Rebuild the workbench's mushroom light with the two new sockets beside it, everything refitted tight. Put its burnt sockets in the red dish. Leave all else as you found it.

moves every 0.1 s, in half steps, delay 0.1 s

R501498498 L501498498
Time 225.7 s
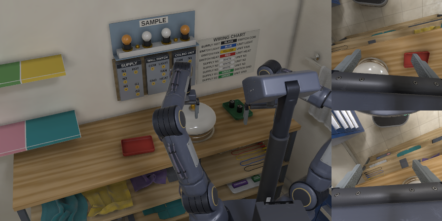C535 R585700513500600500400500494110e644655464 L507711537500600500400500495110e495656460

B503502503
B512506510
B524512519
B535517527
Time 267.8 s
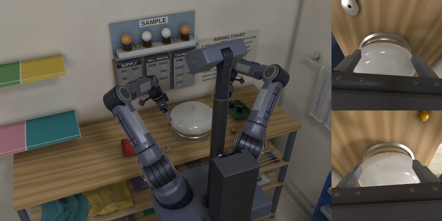C535 R559756632468594487535500406110e612681571 L488756605532594512465500594110e441679528

hold
hold
R497520497 L504520499
R495542495 L506542501
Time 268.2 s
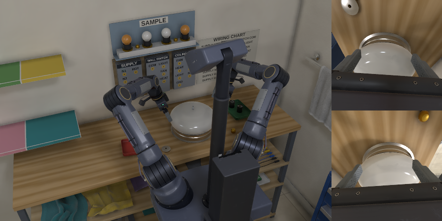C535 R559758632468594488535500406110e612681572 L489758605532594512465500594110e441679529

R493558496 L509560502
R491564496 L509564502
R490566492 L513566501500500500500
R488558493e503528520 L515558503
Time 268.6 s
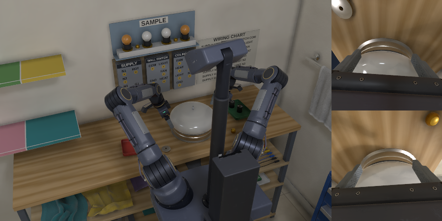C535 R557772631468594487536500407110e613686576 L491772606532594512465500594110e441685534

R481544490e500522518 L519544504
R476526487e495512514 L522528507e508520525
R477510489 L520512506e508514519
R482504492 L518502506e509510512
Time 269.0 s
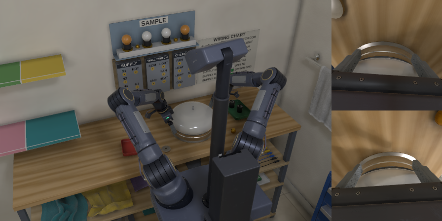C535 R553779630468594487535500406110e612689578 L495779608532594512465500594110e443688539

R484498492 L515498505
R484498492 L515498503
R484496492 L513498503
hold
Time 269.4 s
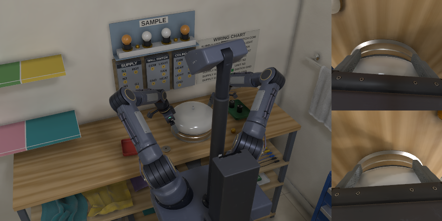C535 R552779629469594488535500406110e611689579 L497779609532594511465500594110e444689540

hold
R484470492 L515470503
R484442492 L513442501
R484422492500500502500 L515422501
R483418490 L515418501
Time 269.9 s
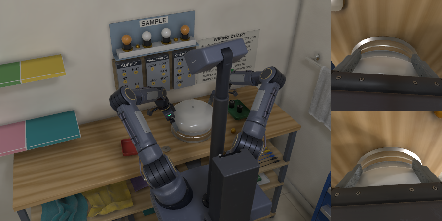C535 R552772629469594488535500406110e611684575 L497772609531594511465500594110e445685537

R484416492 L515414503
R484414492 L513412501
R475414483 L507414494
R467414475 L496412484
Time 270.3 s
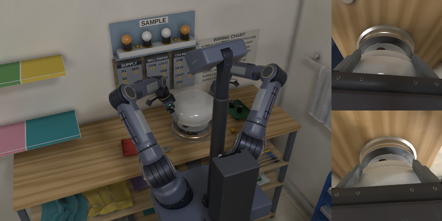C535 R552755629469594488535500406110e609678570 L496755608531594511465500594110e446679532

R449428457 L480428466
R433446442 L462444451
R418462433 L449462442
R416474429 L447474441
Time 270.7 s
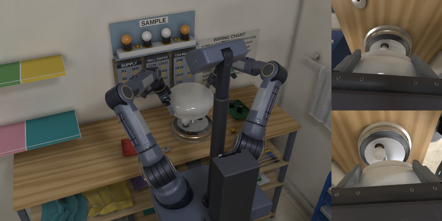C535 R543742621469594488535500406110e606672564 L488742600531594512465500594110e442672519

R414484430 L445484441
R414490432 L445490441
R410494433 L441496442
R413496434 L442498446
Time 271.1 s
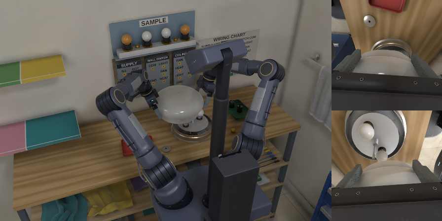C535 R528740608469594488535500406110e602669563 L472740587532594512465500594110e438668504

R411500435 L442502446
R411502437e466504520 L442504446
R409504437 L441506448
R410506439 L441506448
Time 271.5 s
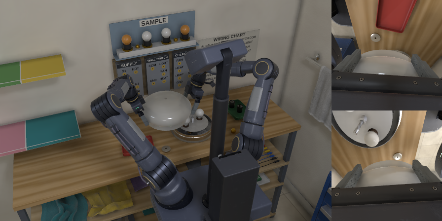C535 R512742596470595488535500406110e595669566 L456742576532594512465500594110e437666492

R410506441 L441508452
R408508441 L439512451
R409508443 L440512455
R409510443 L438514455e491504480
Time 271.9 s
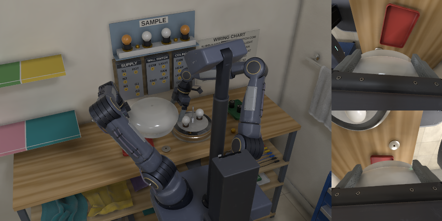C535 R495745586470595488535499407110e583670570 L440745565532594512465500594110e438665485

R409510445 L438514457
R408512448 L439516459
R408514448 L439518459
R408514450 L437518461
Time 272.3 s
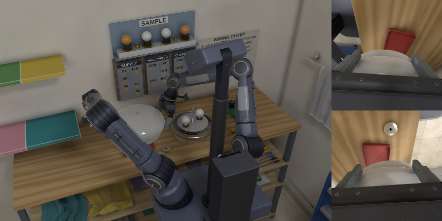C535 R478749576470595488536499407110e568672572 L422749555532594512465500594110e435666481

R408514452 L438518463
R407516452 L436522464
R407518454 L436522466
R406518456 L437524468
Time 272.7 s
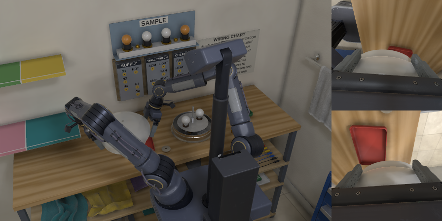C535 R460754567470595488536499407110e551677572 L405754546532594512465500594110e430670481

R408518458 L437526470
R408520458 L438526471
R406524460e416546483 L436528474
R407528462 L437532476
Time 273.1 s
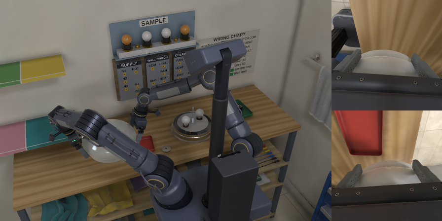C535 R443760560470595488536499407110e534685569 L387760539531594512465500594110e421678481

R410530466 L442538479
R413536469 L444542480
R424544473 L454552486
R440552479 L470560493
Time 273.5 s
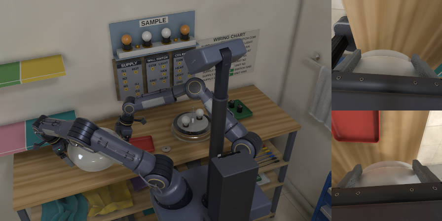C535 R426770555471595488536499407110e519696564 L371769533531594512464500593110e413689483

R462552486 L492558500
R479542490 L510550506e482534502
R488524493 L518532508
R490512492 L520518506
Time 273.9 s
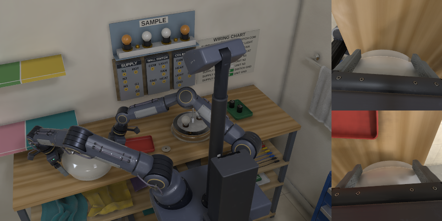C535 R421782553470595488536499407110e514703563 L366781532531594512464500593110e408696484

R490504492 L520512508
R490504494 L518510506
R493498496 L514504505
R497496497 L509500504
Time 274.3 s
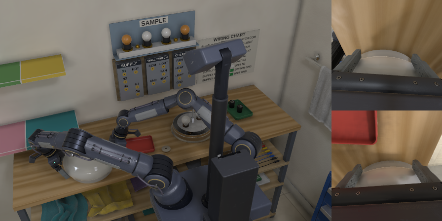C535 R421784553470594488536499407110e514704563 L366784532531594512464500593110e408698484

R502494500 L504498501
R509494502 L498496499
R520492506 L486494493
R529494510 L477494489
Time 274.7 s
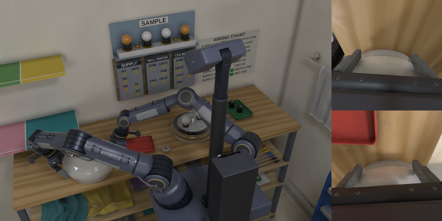C535 R422784553468594488535500406110e516702564 L365784532532594512465500594110e407699485

R522496507 L486496491
hold
hold
hold
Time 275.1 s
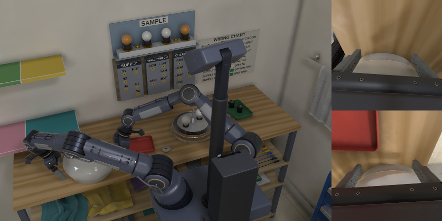C535 R426783555468594488535500406110e518700566 L362783531532594512465500594110e406701485

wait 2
R506498501 L504496499
hold
L504496499
R504498499
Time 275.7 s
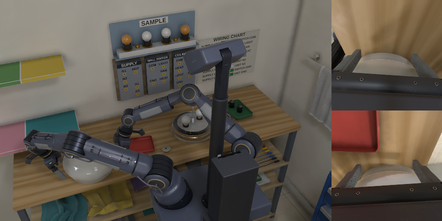C535 R426783555468594488535500406110e518700566 L362783531532594512465500594110e406701485

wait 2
R511468502500506500500 L500466498500502500500
R522438507500518500495 L499432496499504502496
R550434519501542498500 L515412505499512504500
R575446532501566494492 L537410516499520504493
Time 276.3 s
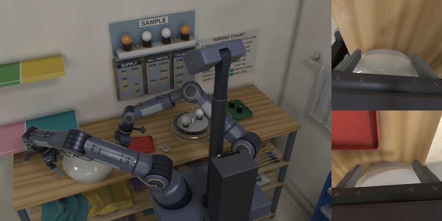C535 R429775556467594491526500403110e524690564 L362774531532594511467500594110e409695485

R593458544501578494500 L560420529499524506500
R597470547499580494492 L574436536499524506500
R598480549498580492500e549444472 L583450540499522504496
R596484551496580493496 L588460543499522504493
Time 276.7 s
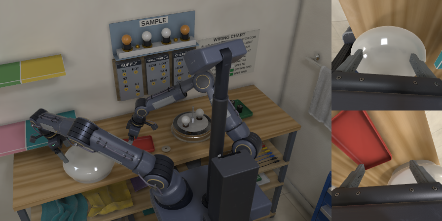C535 R449767566472596509468500405098e537673557 L375758538529596505484500599099e418682485

R599486553496580493500 L591468546499522506500
R598486551495578495496 L593474546499522506496
R597488553495578495500 L595478545499524504500
R595490556495578495496 L593480546501524504497
